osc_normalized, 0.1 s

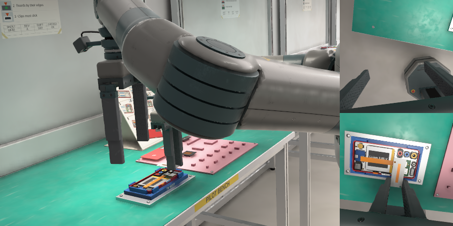R 560 -77 66, -1 0 -100, -34 -94 1, 26. L 529 321 246, 0 0 -100, 0 -100 0, 128. Camera 233 1052 476, 27 -94 -22, -96 -26 -7

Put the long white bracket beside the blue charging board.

[0.064, 0.111, -0.012, 0.000, 0.000, 0.000, 0.65, 0.000, 0.000, 0.000, 0.000, 0.000, 0.000, -1.00]
